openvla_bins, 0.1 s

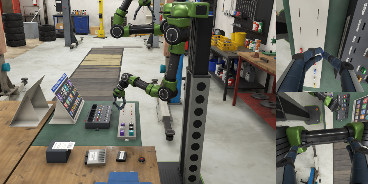R 47 -545 1973, -1 94 33, -100 0 -3, 126, tips 0 -75 146, 12 74 147, -12 74 147. L -135 115 1999, 4 94 34, -100 5 -1, 0, tips 0 9 145, 12 -8 146, -12 -7 146. Base. Camera 1647, 2 -94 -33

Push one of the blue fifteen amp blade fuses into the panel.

128 128 128 128 128 128 255 128 128 128 128 128 128 128 128 128 118 133 112 128 128 128 0 128 128 128 128 128 128 128 128 128 128 128 128
